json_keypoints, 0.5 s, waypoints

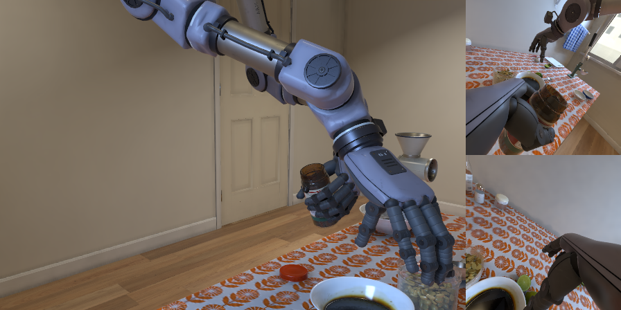R 616 87 157, 0 0 -100, 100 0 0, 96, tips 15 -12 123, 26 105 124, 5 106 125, -16 106 122, -40 102 103. L 325 206 140, -29 -78 -56, -95 27 12, 25, tips 15 -21 123, 22 -63 125, 5 -59 125, -13 -68 122, -34 -76 109. Base. Camera 930 -376 380, -82 54 -18, 55 83 -1
{"right": {"points": [615.8, 87.0, 276.9, 557.8, 87.0, 156.9, 673.8, 87.0, 156.9], "thumb": [15.0, -12.0, 123.1], "index": [25.9, 105.4, 124.4], "middle": [5.0, 106.3, 125.3], "ring": [-16.1, 106.2, 121.7], "little": [-39.7, 102.0, 103.2]}, "left": {"points": [360.3, 299.7, 206.6, 303.8, 212.5, 142.4, 346.8, 200.4, 136.8], "thumb": [15.1, -21.1, 122.9], "index": [21.9, -62.7, 125.0], "middle": [5.0, -59.4, 125.0], "ring": [-12.7, -68.3, 121.6], "little": [-34.1, -75.7, 108.9]}, "base": [0.0, 0.0, 0.000]}

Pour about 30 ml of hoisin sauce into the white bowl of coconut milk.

{"right": {"points": [615.3, 86.7, 277.7, 557.4, 86.7, 157.7, 673.4, 86.7, 157.7]}, "left": {"points": [352.5, 196.5, 188.1, 327.2, 88.3, 140.5, 356.6, 86.2, 138.8], "thumb": [17.4, -49.9, 115.9], "index": [20.8, -44.4, 118.7], "middle": [5.0, -52.2, 120.9], "ring": [-12.7, -64.0, 120.4], "little": [-34.1, -71.9, 109.1]}, "base": [0.1, 0.0, 0.000]}
